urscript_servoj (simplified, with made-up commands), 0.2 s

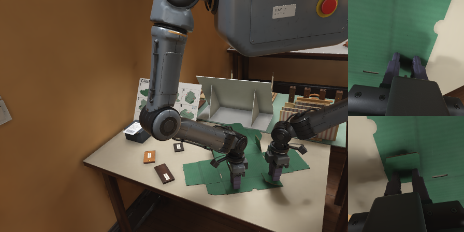R joints -20 22 -53 89 2 -57 -35, 108 -82 809, 0 7 -100, 100 -2 0, 25. L joints -14 21 -61 84 4 -59 -32, 112 80 795, 0 0 -100, -100 3 0, 25. Torso joints 693. Base. Camera -652 327 1565, 88 -4 -48, -10 -99 -11
right: servoj([-0.3469, 0.3804, -0.9200, 1.5535, 0.0339, -0.9863, -0.6050])
right: rq_move(188)
left: servoj([-0.2364, 0.3637, -1.0580, 1.4658, 0.0667, -1.0365, -0.5630])
left: rq_move(187)
set_torso([0.693])
set_base([0.000, 0.000, 0.0000])

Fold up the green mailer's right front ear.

right: servoj([-0.3393, 0.3691, -0.9215, 1.5203, 0.0324, -0.9665, -0.6045])
left: servoj([-0.2449, 0.3803, -1.0507, 1.4924, 0.0624, -1.0459, -0.5607])
set_base([0.000, 0.000, 0.0001])
